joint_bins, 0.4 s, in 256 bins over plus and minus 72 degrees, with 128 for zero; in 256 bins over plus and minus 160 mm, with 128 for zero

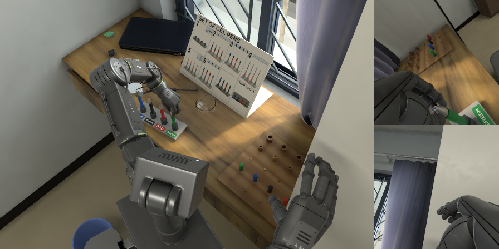R joints 54 143 14 123 -6 22 -153, 236 -120 1640, 53 74 -42, 65 -3 76, 81, tips 13 -10 103, 18 89 104, 3 90 105, -11 90 102, -24 88 86. L joints -10 111 -48 81 -1 58 52, 298 559 1010, 0 0 -100, -48 88 0, 4, tips 8 -31 104, 20 -48 106, 5 -47 104, -8 -36 47, -18 -36 42. Torso joints 842. Base. Camera 5 -276 2165, 22 53 -82, 87 -49 -8

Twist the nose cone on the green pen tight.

128 128 128 128 128 128 128 255 128 128 128 128 128 128 128 128 128 128 128 128 128 128 128 128 128 128 128 128 128 128 24 126 137 131 130 117 131 128 127 128 128 128 128 128 128 128 128 128 128 128
